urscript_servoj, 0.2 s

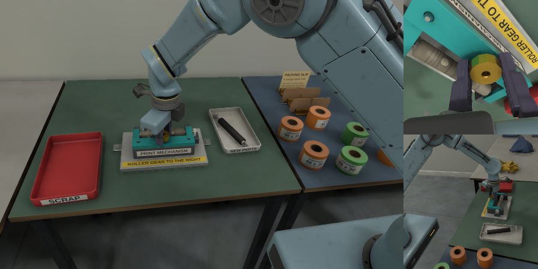R joints -60 48 -24 91 10 54 137, 463 399 73, 0 0 -100, -82 57 0, 28. Torso joints 504. Camera -63 432 510, 75 -18 -64, -18 -98 7
servoj([-1.0439, 0.8312, -0.4167, 1.5885, 0.1700, 0.9484, 2.3824])
rq_move(156)
set_torso([0.504])

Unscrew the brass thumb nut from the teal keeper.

servoj([-0.9809, 0.8227, -0.3101, 1.5664, 0.0660, 0.9350, 2.0834])
rq_move(190)
